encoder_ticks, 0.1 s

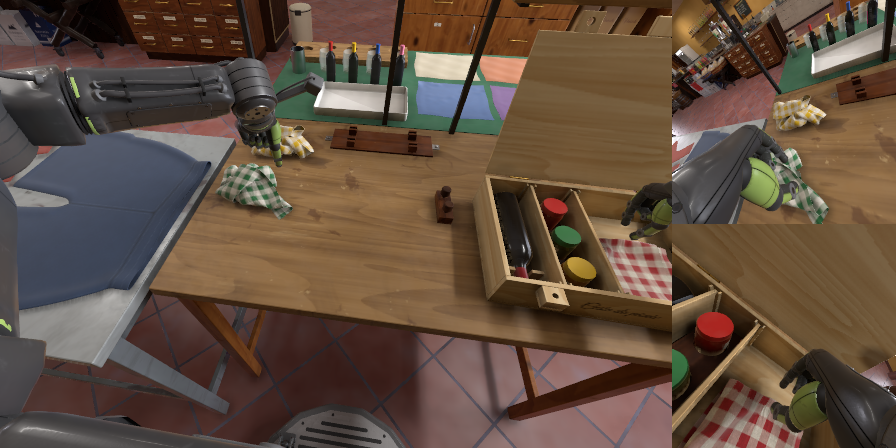R joints 84 69 -93 67 90 -47 1, 557 -534 63, -4 -1 -100, 100 -5 -4, 11, tips 15 29 124, 15 66 125, 7 44 74, -10 40 66, -21 39 59. L joints 103 39 -107 92 62 -73 92, 599 214 135, 4 -8 -100, -86 -51 0, 17, tips 15 -24 125, 15 -69 126, 6 -43 74, -10 -40 66, -21 -39 60. Torso joints 363. Base. Head 8 50. Camera 99 9 527, 63 9 -77, 14 -99 0
3006,2838,993,2811,3073,1512,2060,11,15,29,124,15,66,125,7,44,74,-10,40,66,-21,39,59,3221,2492,826,3100,2757,1217,3095,17,15,-24,125,15,-69,126,6,-43,74,-10,-40,66,-21,-39,60,363,0,0,2048,2140,2617

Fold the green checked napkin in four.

3028,2851,1007,2834,3058,1489,2072,11,15,28,124,15,66,125,7,43,74,-10,40,66,-22,39,59,3220,2492,826,3099,2757,1217,3096,17,15,-24,125,15,-69,126,6,-44,74,-10,-40,66,-21,-39,59,363,0,0,2048,2141,2617
